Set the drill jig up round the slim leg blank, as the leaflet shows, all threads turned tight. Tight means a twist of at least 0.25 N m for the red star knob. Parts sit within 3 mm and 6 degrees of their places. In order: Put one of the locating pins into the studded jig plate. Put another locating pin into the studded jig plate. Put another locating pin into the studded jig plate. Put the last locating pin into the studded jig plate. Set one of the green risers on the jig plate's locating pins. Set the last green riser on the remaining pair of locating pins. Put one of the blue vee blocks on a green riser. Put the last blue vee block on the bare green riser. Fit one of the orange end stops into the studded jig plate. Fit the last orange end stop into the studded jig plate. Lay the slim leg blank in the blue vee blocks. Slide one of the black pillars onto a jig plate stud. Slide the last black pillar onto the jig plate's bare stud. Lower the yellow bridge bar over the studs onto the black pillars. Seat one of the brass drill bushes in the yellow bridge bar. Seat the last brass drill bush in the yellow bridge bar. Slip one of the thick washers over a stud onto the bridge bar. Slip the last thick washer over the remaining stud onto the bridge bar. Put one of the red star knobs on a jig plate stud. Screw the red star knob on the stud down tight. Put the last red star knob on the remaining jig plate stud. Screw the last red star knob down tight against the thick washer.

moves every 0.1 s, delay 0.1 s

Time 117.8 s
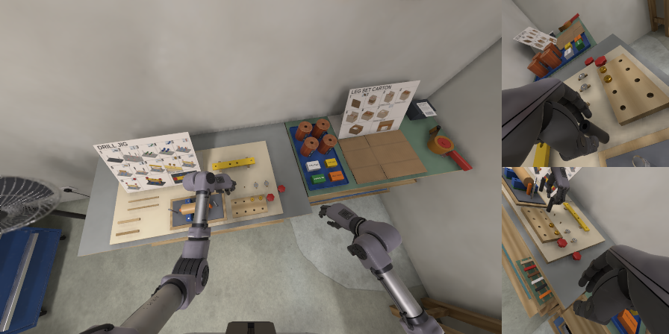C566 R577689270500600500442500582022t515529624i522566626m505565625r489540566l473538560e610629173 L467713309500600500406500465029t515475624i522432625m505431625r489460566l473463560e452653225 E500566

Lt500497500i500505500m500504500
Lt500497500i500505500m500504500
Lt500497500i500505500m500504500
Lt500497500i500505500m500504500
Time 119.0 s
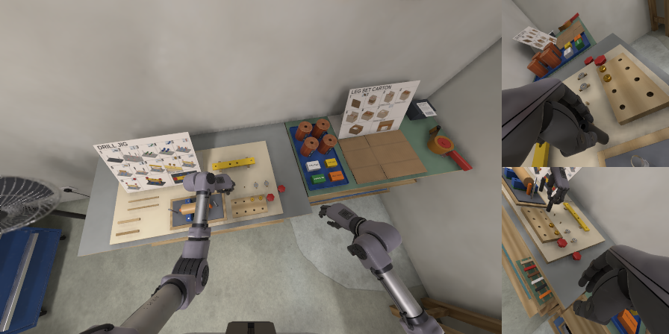C566 R577689270500600500442500582022t515529624i522566626m505565625r489540566l473538560e610629173 L467714309500600500406500465015t515470624i522441626m505439625r489460564l473463557e452653225 E500566

L499483500t501490497l500500498
L493478500500502499500i499506498r500500497l500500498
L485477498500505499500t501489497l500499498
L470480497500508500500i499507498m500506498r500499497l500499498
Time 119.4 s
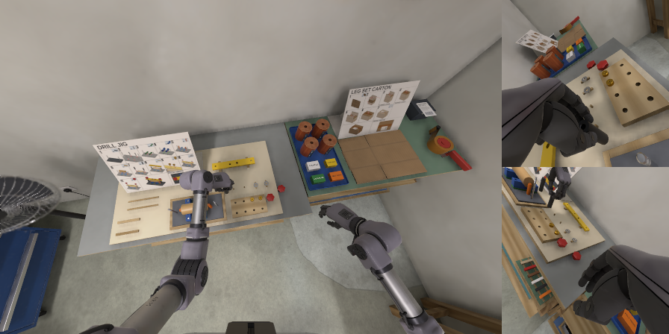C566 R577689270500600500442500582022t515529624i522566626m505565625r489540566l473538560e610629173 L464706308501600500405501468015t515470624i521441625m505439625r489460559l473462554e450654224 E500566

L458482495500511500500t501488497r500499497l500499498
L450482494499514500500t501487496i499508497l500499498
L448482493499515500500t501486496m500506497r500499498
L450483490500514500500l500499499
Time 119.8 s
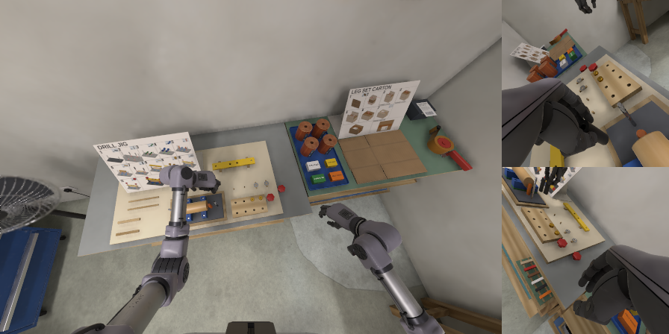C566 R577689270500600500442500582022t515529624i522566626m505565625r489540566l473538560e610629173 L447699306500600500401500484014t515470624i521442625m505439625r488459557l473461552e437654226 E500566

L452484486500514500500r500498499l500499499
L453483481499514500500
L453482479499514500500
L456483475500514500500
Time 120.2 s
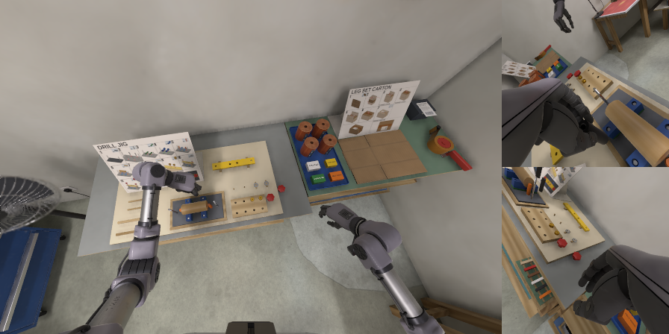C566 R577689270500600500442500582022t515529624i522566626m505565625r489540566l473538560e610629173 L427692300500600500400500504014t515470624i521442625m505439625r488457555l472460551e416650226 E500566

L458483471500515500500
L461483470499514500500
L463484471499513500500
L470489476500510500500
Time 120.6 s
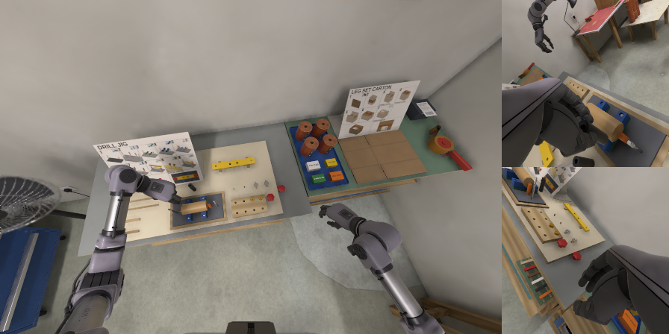C566 R577689270500600500442500582022t515529624i522566626m505565625r489540566l473538560e610629173 L408683286500600500404500527014t515470624i521442625m505439625r488457555l472460551e391639216 E500566

L479495483500507500500
L490501492499504499500
L496503497
L499503500
